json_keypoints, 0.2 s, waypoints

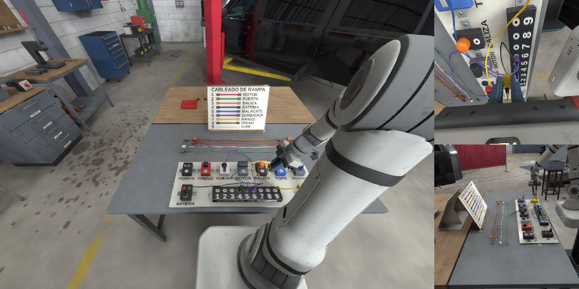R 376 -93 1029, 0 44 -90, -100 1 0, 13. Base. Head 0 46. Camera 3 150 1561, 70 0 -72, 0 -100 0
{"arm": {"points": [375.9, -146.0, 1137.0, 392.8, -92.9, 1029.4, 360.0, -92.5, 1029.5]}, "base": [0.0, 0.0, 0.000], "head": [-0.001, 0.801]}

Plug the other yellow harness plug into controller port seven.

{"arm": {"points": [351.6, -148.0, 1086.4, 360.6, -82.9, 985.5, 340.6, -82.8, 985.7]}}
